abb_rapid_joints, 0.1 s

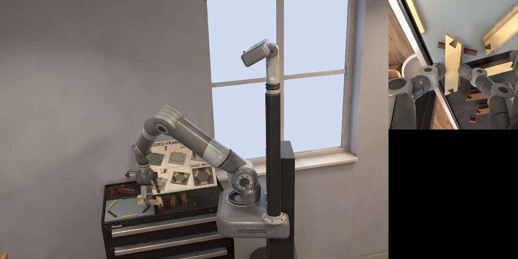R joints -9 44 -46 102 23 59 21, 556 -245 79, -1 -2 -100, -2 -100 2, 18, tips 0 -23 175, 30 95 176, 0 18 178, -30 95 176. Torso joints 893. Base. Camera 15 1476 1007, 15 -94 -30, -99 -13 -7
MoveAbsJ [-8.8,44.2,-46.1,102.0,22.8,59.1,20.9], vmax, fine, tool0;
g_MoveTo 18.0;
Set_thumb [0.0,-23.4,175.4];
Set_index [30.3,94.9,176.4];
Set_middle [0.0,17.8,177.7];
Set_ring [-30.3,95.5,176.3];
Set_torso [892.6];
Set_base [0.0,0.0,0.0];

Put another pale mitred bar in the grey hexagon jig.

MoveAbsJ [-8.4,46.1,-42.8,95.9,20.6,61.6,17.5], vmax, fine, tool0;
g_MoveTo 3.3;
Set_thumb [0.0,-16.5,173.0];
Set_index [30.3,95.7,175.9];
Set_middle [0.0,7.5,174.1];
Set_ring [-30.3,95.1,176.4];
